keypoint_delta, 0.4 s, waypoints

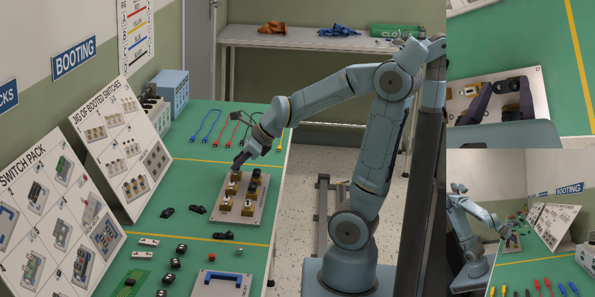R 56 668 1660, -64 76 9, 15 1 99, 48. Base. Camera 730, 1 36 93, 100 -2 0

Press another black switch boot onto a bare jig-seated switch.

R501510500501500510498500492 B500500500
